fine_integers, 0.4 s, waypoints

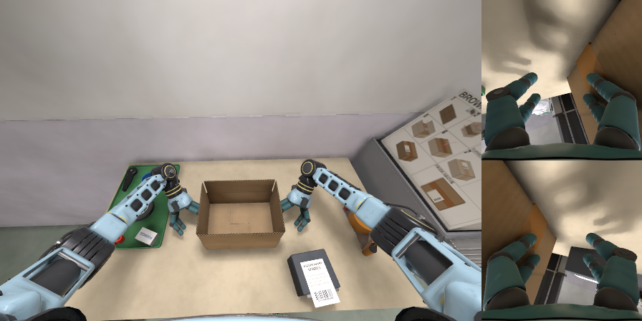R 394 -182 58, -57 36 -74, -20 -93 -30, 71, tips 19 -44 131, 19 43 131, -19 43 131, -19 -44 131. L 382 185 57, -55 -40 -74, 26 -92 30, 70, tips 19 43 131, 19 -43 131, -19 -43 131, -19 43 131. Base. Head 0 50. Camera 132 0 731, 65 0 -76, 0 -100 0
39413,-18220,5780,-26321,1367,8924,7066,1867,-4381,13094,1857,4305,13117,-1857,4304,13100,-1857,-4378,13091,38234,18457,5703,26139,2185,-8716,7024,1878,4344,13068,1857,-4301,13096,-1857,-4255,13097,-1857,4320,13093,0,0,0,3,8651

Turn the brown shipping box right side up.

39595,-20197,7196,-26439,1254,8460,8001,1867,-5281,12994,1857,4300,13122,-1857,4330,13087,-1857,-5377,13091,38206,20453,7409,26358,2085,-8141,5938,1878,3742,13068,1857,-3800,13096,-1857,-3755,13097,-1857,3819,13093,0,3,-1,5,8647
